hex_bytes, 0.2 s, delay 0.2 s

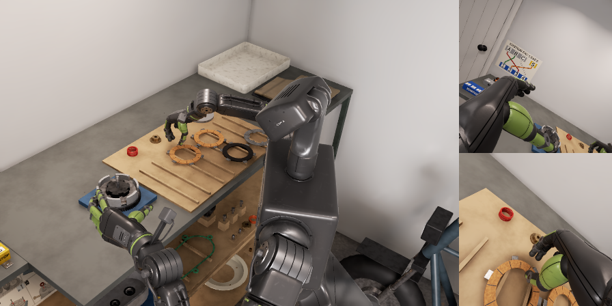R -96 1045 1521, -2 100 1, -81 -3 58, 26, tips 15 26 124, 23 68 126, 6 67 125, -10 40 66, -21 39 60. L -170 803 905, -5 24 97, 97 24 -1, 96, tips 15 12 123, 21 -106 124, 4 -106 125, -13 -107 122, -28 -104 102. Base. Camera 1107, 5 58 81, 100 -9 0

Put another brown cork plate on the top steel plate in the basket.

8017F58A5800800800BA8800800800800800800800800800800800800800800800800800800800800800000800800800800800800800800800800800800800800800800800800
